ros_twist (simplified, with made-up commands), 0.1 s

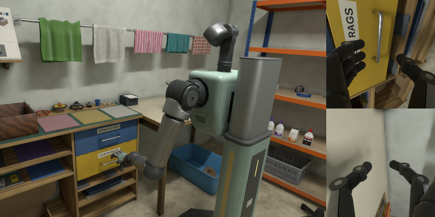R 699 -284 889, 93 -1 -36, 36 -1 93, 31, tips 0 -25 145, 23 102 129, 0 24 147, -23 103 129. L 630 228 507, 85 2 -52, -52 -1 -85, 56, tips 0 38 145, 23 -36 147, 0 -35 147, -23 -36 147. Base. Camera -523 860 1286, 72 -63 -29, -65 -76 6

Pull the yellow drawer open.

right_twist: {linear: {x: 0.000, y: 0.000, z: 0.000}, angular: {x: 0.00, y: 0.00, z: 0.00}}
right_gripper: {position: 0.031}
right_thumb: {thumb_x: 0.000, thumb_y: 0.000, thumb_z: 0.000}
right_index: {index_x: 0.000, index_y: 0.000, index_z: 0.000}
right_middle: {middle_x: 0.000, middle_y: 0.000, middle_z: 0.000}
right_ring: {ring_x: 0.000, ring_y: 0.000, ring_z: 0.000}
left_twist: {linear: {x: 0.059, y: 0.000, z: -0.028}, angular: {x: 0.02, y: -0.13, z: 0.00}}
left_gripper: {position: 0.056}
left_thumb: {thumb_x: 0.000, thumb_y: 0.000, thumb_z: 0.000}
left_index: {index_x: 0.000, index_y: 0.000, index_z: 0.000}
left_middle: {middle_x: 0.000, middle_y: 0.000, middle_z: 0.000}
left_ring: {ring_x: 0.000, ring_y: 0.000, ring_z: 0.000}
cmd_vel: {linear: {x: 0.000, y: 0.000}, angular: {z: 0.00}}
